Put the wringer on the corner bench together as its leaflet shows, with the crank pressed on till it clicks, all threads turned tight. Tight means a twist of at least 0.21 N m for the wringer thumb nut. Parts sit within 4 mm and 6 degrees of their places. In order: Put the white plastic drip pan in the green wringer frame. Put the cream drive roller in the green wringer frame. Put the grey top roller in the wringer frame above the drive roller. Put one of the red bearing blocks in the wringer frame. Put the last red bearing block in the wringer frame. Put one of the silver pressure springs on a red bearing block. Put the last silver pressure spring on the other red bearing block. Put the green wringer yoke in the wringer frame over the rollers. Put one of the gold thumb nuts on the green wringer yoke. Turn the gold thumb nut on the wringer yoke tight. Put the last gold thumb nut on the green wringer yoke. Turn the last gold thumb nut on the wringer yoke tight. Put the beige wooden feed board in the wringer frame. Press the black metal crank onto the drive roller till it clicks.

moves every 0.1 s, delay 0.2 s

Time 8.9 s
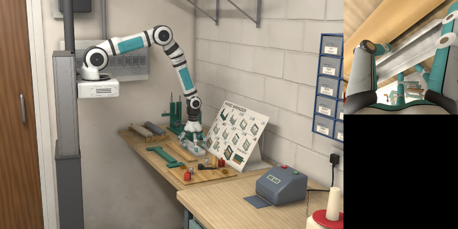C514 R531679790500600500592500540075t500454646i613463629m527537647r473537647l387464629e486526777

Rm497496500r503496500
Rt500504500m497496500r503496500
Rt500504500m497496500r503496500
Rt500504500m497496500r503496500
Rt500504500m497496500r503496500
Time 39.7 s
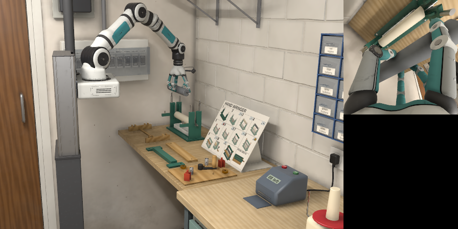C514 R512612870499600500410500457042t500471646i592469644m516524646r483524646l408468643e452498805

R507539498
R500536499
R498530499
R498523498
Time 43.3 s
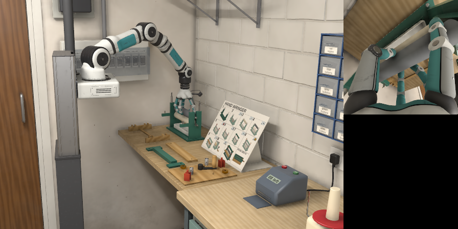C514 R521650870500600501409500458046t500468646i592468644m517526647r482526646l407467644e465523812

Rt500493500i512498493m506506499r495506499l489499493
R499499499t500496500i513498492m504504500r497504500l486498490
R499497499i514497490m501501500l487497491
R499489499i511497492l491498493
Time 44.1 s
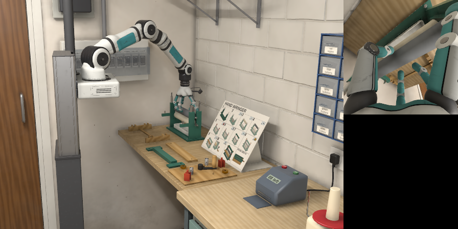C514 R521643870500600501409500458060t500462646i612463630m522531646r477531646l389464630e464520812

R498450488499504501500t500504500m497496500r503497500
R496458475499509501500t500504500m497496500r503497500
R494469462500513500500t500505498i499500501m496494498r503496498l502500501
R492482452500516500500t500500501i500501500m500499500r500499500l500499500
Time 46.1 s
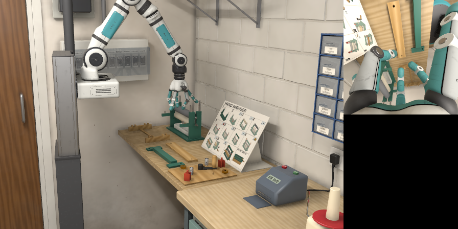C514 R511620776500600501425499566040t500472647i612464630m516522646r484523646l389464631e450477764

R500505449499518500500i502499498
R501505448499518500500
R502505448499518500500
R503506449499518500500i501500499
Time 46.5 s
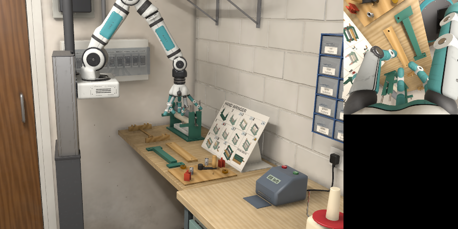C514 R511623754500600501447499585040t500472647i611464630m516523646r484523646l389464631e451477755

R504506449499518500500
R505506449499518500500
R505507449499518500500
R506507449499518500500
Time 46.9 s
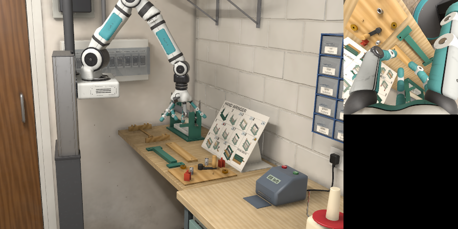C514 R513625731500600501472499596040t500472647i612464630m516523646r484523646l389464631e454480744

R506507449499518500500i502499498
R506507449500518500500
R506509450500518500500
R506515452499517500500i501500499
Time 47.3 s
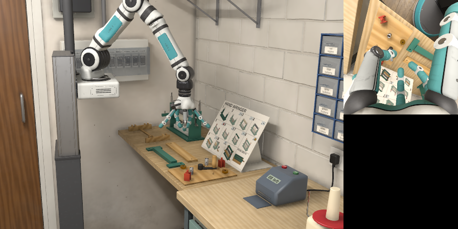C514 R516629708500600501500499600040t500472647i612464630m516523646r484523646l389464631e458485733

R505522456499516500500
R504533464499513499500
R503541474499509499500
R501544486499505500500
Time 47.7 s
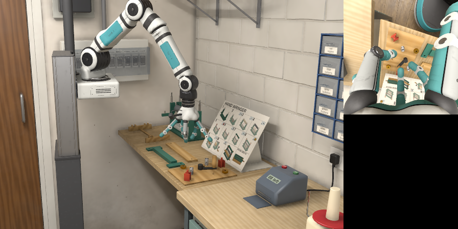C514 R519638687499600501526499597040t500472647i612464630m516523646r484523646l389464631e463494721

R500543494499503499500i502499498
R499537499499501499500
R499530501
R499522502i501500499
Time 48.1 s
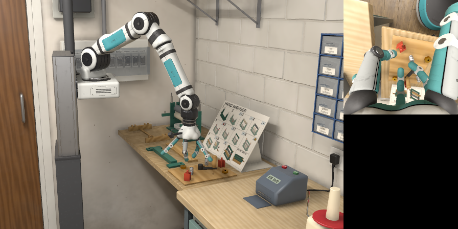C514 R520657681500600501533499594040t500472647i612464630m516523646r483523646l389464631e470509712

R499515501
R498508501
hold
hold
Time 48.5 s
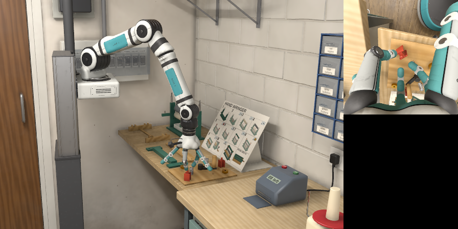C514 R520667681500600500533500594040t500472647i612464630m516523646r483523646l389464631e474517710

hold
Ri502499498
hold
R499499502
hold
R499499502
hold
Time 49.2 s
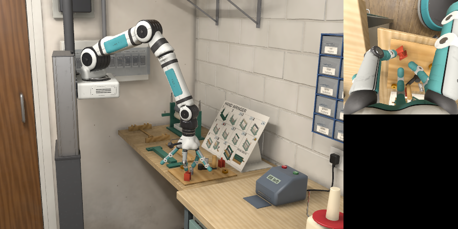C514 R520667681500600500533500594040t500472647i613463629m516523646r483523646l389464631e474518710

hold
R499506501
R499513501500501500500
R499515501
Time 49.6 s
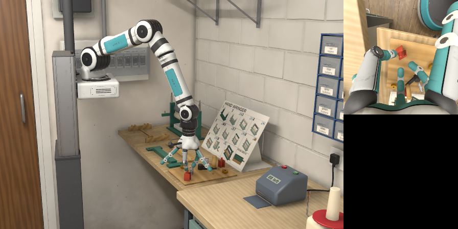C514 R520667682500600500533500594040t500472647i613463629m516523646r483523646l389464631e474518710

R499514501
R498512501
R499508500
R499503500
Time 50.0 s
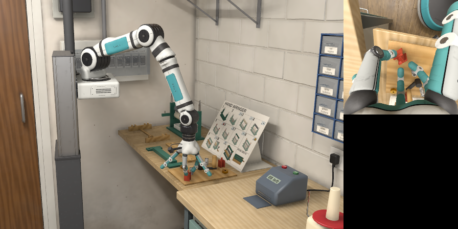C514 R520673682500600500534500594040t500472647i613463629m516523646r483523646l389464631e476523709

hold
Rt500502500m499499500l498500498
Rt500505500m498497500r502497500
hold
Rt500505500m497497500r502497500
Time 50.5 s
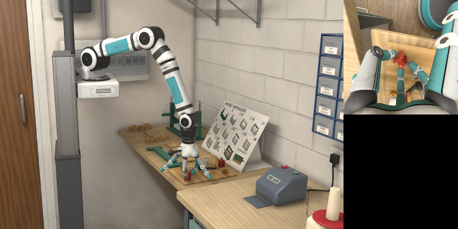C514 R520676682500600500534500594039t500473647i613463629m516522646r483523646l389464631e477525709

Rt500505500m497496500r502497500
Rt500505500r502497500
Rt500505500m497496500r502497500
Rt500501499m500499500r500501500
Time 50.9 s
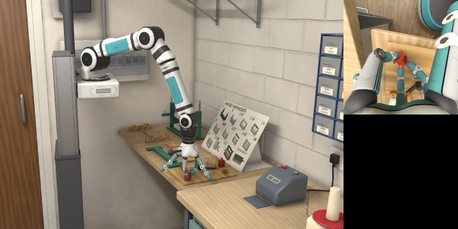C514 R520676682500600500534500594030t500479647i613463629m514519646r486520646l390464632e477525709

Rt500506496i499501501m497495497r503496498l498499498
Rt500512493i496502504m494491494r506492495l501500501
R499498501t500516491i493502506m492488492r508488493l504501504
R499493501t500515492m493489493r507489494l506502505
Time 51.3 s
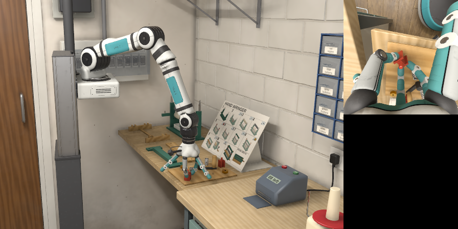C514 R520676682500600500534500594026t500481646i612464630m513518647r487519646l390464632e477525709

R499488501i494502505m493489494l507502505
R499485500i494502505l506502505
R499485500i494502505m494489494l506502504
R499490500i494502504r505490494l506502504
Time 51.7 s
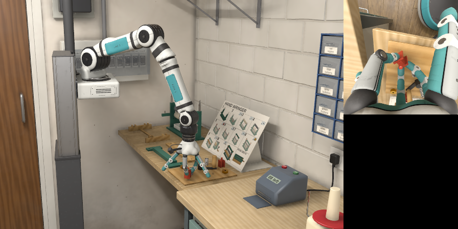C514 R520673682500600500534500594024t500482646i606466636m511517646r488518646l397466638e476523709

hold
Ri499500501l504501502
R499499501i497501502r505490495
R499498502i496501502l503501501
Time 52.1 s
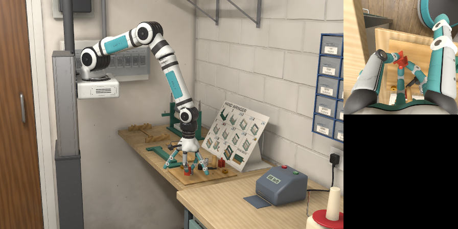C514 R520670682500600500534500594024t500482646i599468641m511517646r488518645l403468642e475520710

R498491507i498501501l503501502
R498483514i498501501l504501502
R498478525500499500500i497501501m495489494l504501502
R497475535l502501501
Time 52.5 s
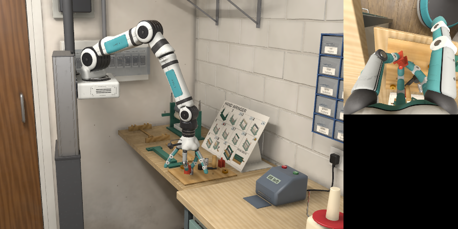C514 R520667684500600500534500594024t500482646i596469642m511517646r488518645l407469643e475518711

R497473542500499500500i497501502l502501501
R497473546500499500500i496501502
R497473548
R496473548501498500500i498500501m495488494
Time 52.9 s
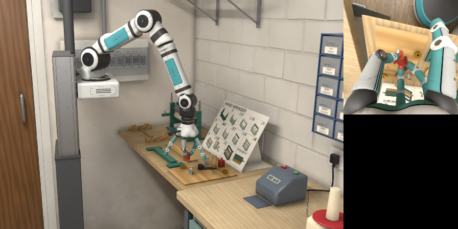C514 R519656700500600500532500595024t500482646i593470644m512517646r488518645l410471645e473507720

R496474548i499500500r505489495
R497474548
R497474548500499501500
R497474548500498501500
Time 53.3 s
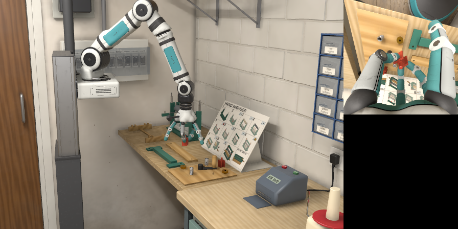C514 R518645722500600500531500595024t500482646i590471645m512517646r488518646l410471645e469495734

R497474548501498500500
R496475548
R496476548501498500500
R497477549501497500500
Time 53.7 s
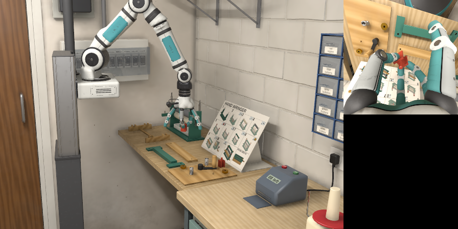C514 R517633743500600499529501596024t500482646i589471645m512517646r488518646l410471645e463486747

R497478549501497501500
R497479549501497501500
R497480550501497500500
R497481550501496500500
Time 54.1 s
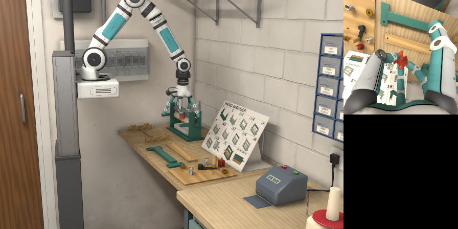C514 R515623765500600499525501597024t500482646i589471645m512517646r488518646l410471645e455480758

R497482550501495500500
R497483551501495500500
R497484551501495500500
R497486551501495500500m496488494r504489494
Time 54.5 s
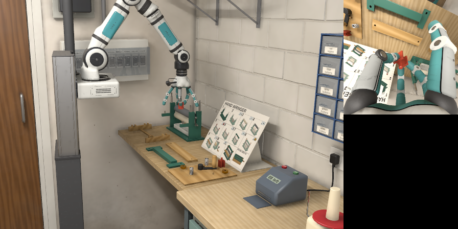C514 R514615789500600500518500598024t500482646i589471645m512517646r488518646l410471645e449477767

R497488551500494501500
R497489552500493501500
R497490552501493500500
R496491552501493500500
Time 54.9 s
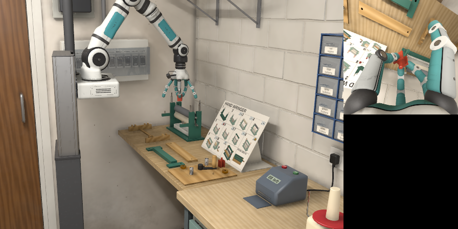C514 R513610812499600499510501600024t500481646i589471645m512517646r488517645l410471645e447478775

R497492552501492500500
R497494552501492500500
R497496552501491500500
R496497552501491500500
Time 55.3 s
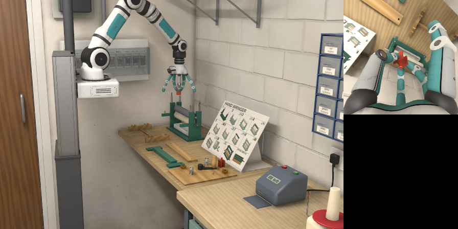C514 R511606836500600499498501600024t500481646i589471645m512517646r488517645l410471645e447481785

R496497553501491500500
R497497553501491500500
R497497552501491500500
R497497552501491500500
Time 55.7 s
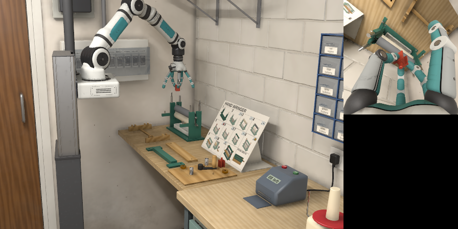C514 R510605861499600499484501599024t500481646i589471645m512517646r488517645l410471645e449489797

R496498552501491500500r503488495
R496501552501491500500
R497511549501491499500
R497522543501492499500
